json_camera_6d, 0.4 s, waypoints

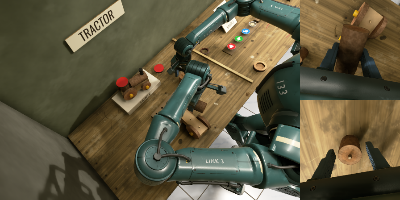R 169 -117 948, 16 48 86, -84 -40 37, 62. L 174 13 744, 15 47 87, -51 79 -34, 43. Base. Camera 827, -16 -48 -86
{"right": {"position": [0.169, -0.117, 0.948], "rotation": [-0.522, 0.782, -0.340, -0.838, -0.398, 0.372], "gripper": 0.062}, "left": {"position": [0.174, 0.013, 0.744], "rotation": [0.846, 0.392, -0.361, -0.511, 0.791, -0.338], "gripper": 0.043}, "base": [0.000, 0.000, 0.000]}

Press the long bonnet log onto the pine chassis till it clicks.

{"right": {"position": [0.169, -0.117, 0.948], "rotation": [-0.522, 0.783, -0.339, -0.838, -0.398, 0.373], "gripper": 0.062}, "left": {"position": [0.127, 0.068, 0.771], "rotation": [0.649, 0.613, -0.450, -0.746, 0.630, -0.218], "gripper": 0.034}, "base": [0.000, 0.000, 0.000]}
